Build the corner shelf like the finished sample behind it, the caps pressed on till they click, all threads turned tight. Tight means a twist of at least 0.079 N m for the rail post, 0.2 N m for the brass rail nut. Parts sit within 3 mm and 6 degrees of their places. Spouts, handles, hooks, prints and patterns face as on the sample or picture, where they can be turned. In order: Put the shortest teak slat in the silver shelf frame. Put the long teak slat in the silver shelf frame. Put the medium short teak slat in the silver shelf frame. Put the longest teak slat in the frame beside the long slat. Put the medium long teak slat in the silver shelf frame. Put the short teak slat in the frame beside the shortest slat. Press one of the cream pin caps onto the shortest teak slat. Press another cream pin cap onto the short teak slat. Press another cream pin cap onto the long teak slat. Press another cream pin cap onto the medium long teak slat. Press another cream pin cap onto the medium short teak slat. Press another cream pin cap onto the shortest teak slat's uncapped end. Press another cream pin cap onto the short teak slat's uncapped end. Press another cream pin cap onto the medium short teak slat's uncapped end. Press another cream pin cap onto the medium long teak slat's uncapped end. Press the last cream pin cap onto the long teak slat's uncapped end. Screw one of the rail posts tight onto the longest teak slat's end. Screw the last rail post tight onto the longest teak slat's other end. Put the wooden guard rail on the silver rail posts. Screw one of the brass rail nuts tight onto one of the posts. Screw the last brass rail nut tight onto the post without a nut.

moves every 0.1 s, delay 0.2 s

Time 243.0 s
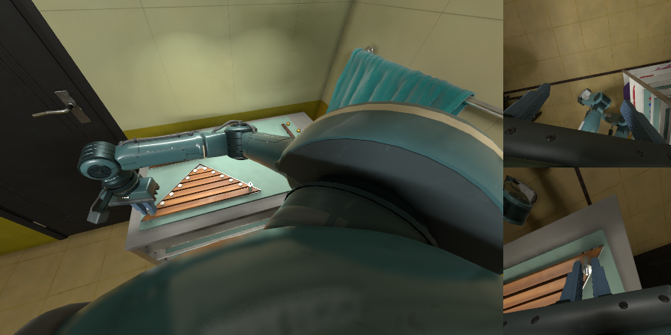C548 R424616312501600500400501506014e493573337 L376569190499600499514501599110e412537128 E449548

hold
hold
hold
hold
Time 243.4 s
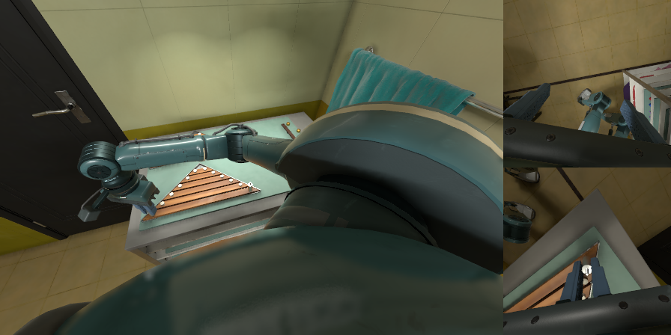C548 R424616312501600500401501515014e493573337 L376569190499600499514501599110e412537128 E449548

R500501500
hold
hold
R500501500500501500511
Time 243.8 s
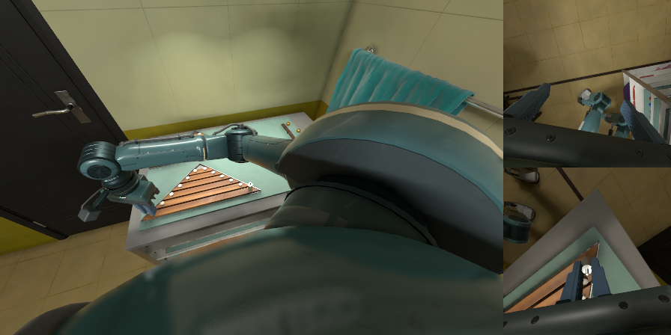C548 R424616312501600500401501515014e493573337 L376569190499600499514501599110e412537128 E449548

hold
hold
hold
hold
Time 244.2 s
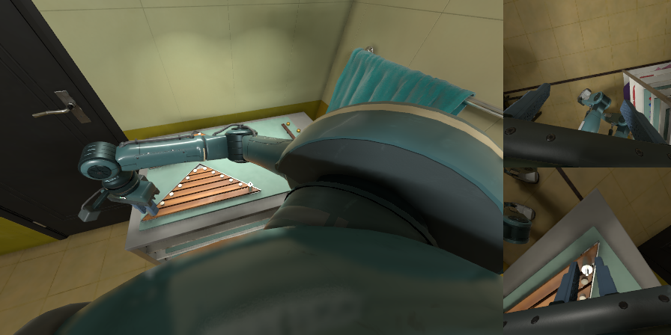C548 R424616312501600500401501516025e493573337 L376569190499600499514501599110e412537128 E449548

hold
R500491500
R501481501500500500507e499488506
R508472504500499500500e504477515
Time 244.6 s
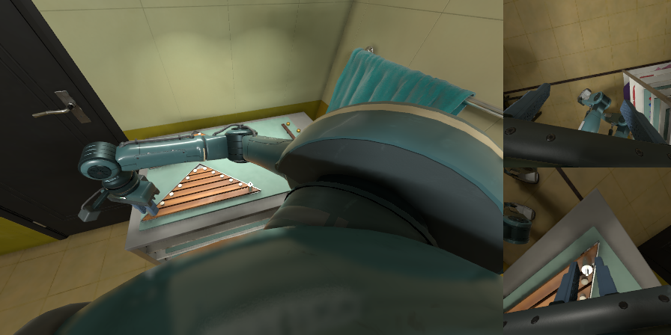C548 R424615312501600500401501516025e493573337 L376569190499600499514501599110e412537128 E449548

R518469508500498500500e512472521
R532479515500498500500e528477525
R545493521500497500500e543490524
R551499523500496500500e552496521
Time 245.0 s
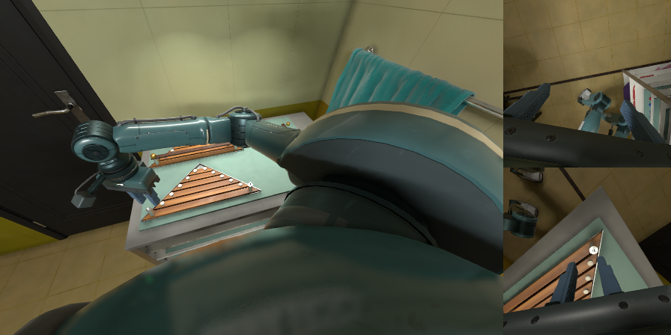C548 R433603316501600501401501514032e499563345 L376569190499600500514501599110e412537128 E449548

R551500523500495499500e554496517
R551501523500495499500e555494513
R551501523500495499500e558491509
R551500523500494499500
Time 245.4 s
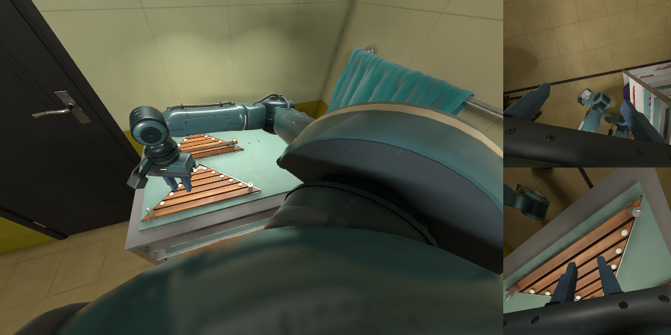C548 R455603325501600501400501507032e523560353 L376570190499600499514501599110e412538128 E449548

R550500523500494500500
R550500524500494500500
R551500523499494499500
R551500523500494499500
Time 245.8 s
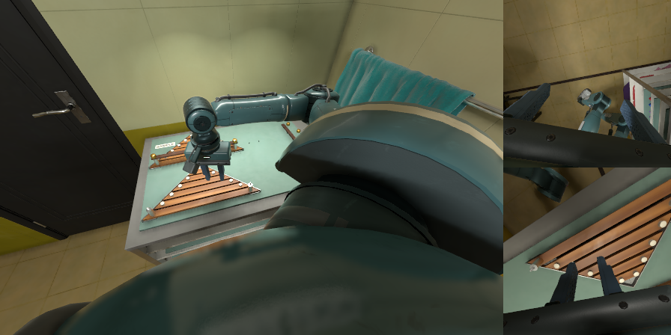C548 R478603335500600500400500498032e551554352 L376570190499600499514501599110e412537128 E449548

R551500523500493499500
R550500523500493500500
R550500524500494500500
R551500523500494499500
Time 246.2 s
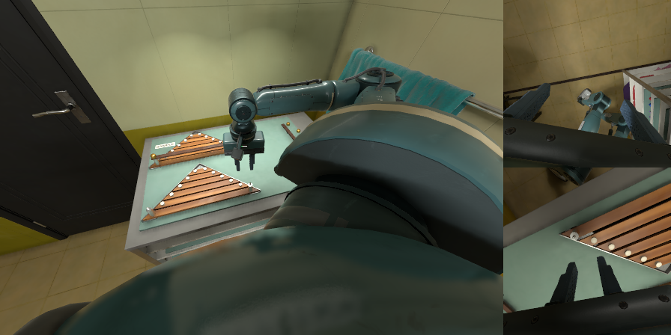C548 R501603345500600499401500488032e575540343 L376569190499600499514501599110e412537128 E449548

R551500523500494499500
R551500524500494500500
R551500524500494500500e521477470
R550500523500495500500e518483472
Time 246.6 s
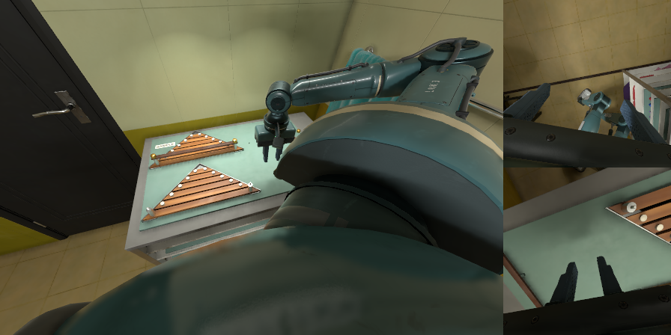C548 R523603355499600499402499480032e589525329 L376569190499600499514501599110e412537128 E449548

R550500523500495499500
R551501524501495499500
R549505523500496500500
R541514519500497500500
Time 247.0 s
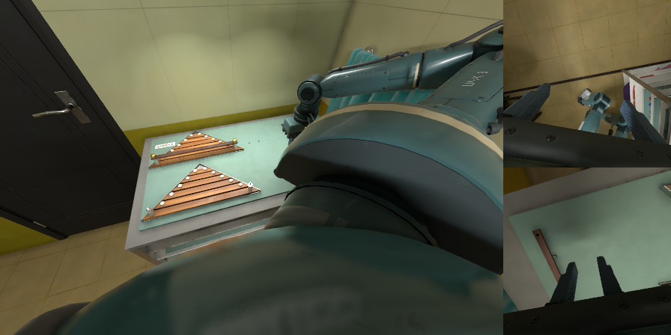C548 R546603365499600500404499473032e595518318 L376569190499600499514501599110e412537128 E449548

R532522514500497499500
R519522508
R507517503
R501509501
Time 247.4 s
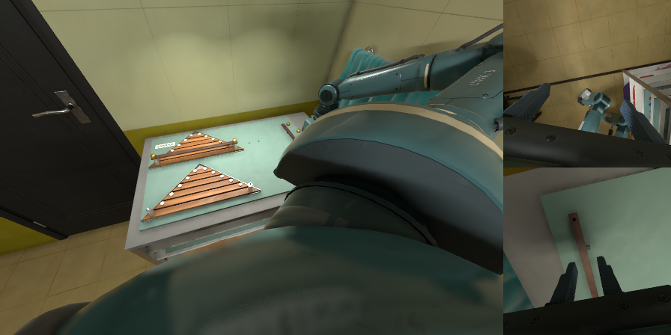C548 R560611371499600499405499469032e596519317 L376569190499600499514501599110e412537128 E449548

hold
hold
hold
R498500506
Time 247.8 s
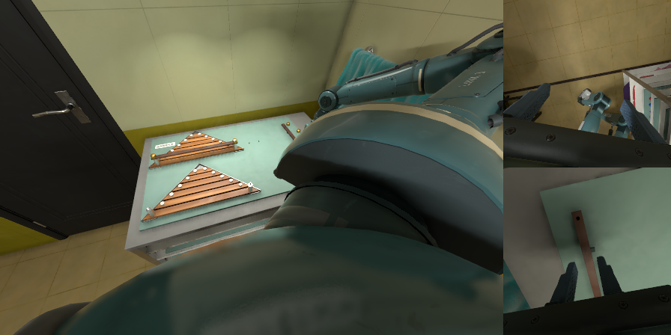C548 R561613371499600500405499469032e595519318 L376569190499600499514501599110e412537128 E449548

R495500514
R491501526
R488502535
R486504537
